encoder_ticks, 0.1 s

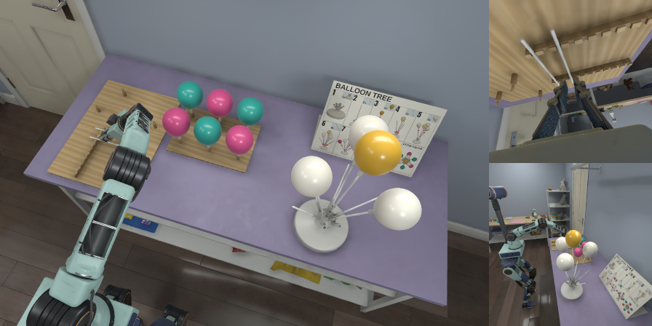R joints 7 66 32 70 20 44 82, 637 302 81, 0 67 -74, -100 -1 -1, 17. Torso joints 377. Base. Camera 62 -378 1225, 48 10 -87, 29 -96 5
2125,2798,2408,2844,2270,2551,2979,17,377,0,0,2048

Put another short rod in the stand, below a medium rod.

2117,2820,2400,2833,2269,2542,2978,17,377,0,0,2048
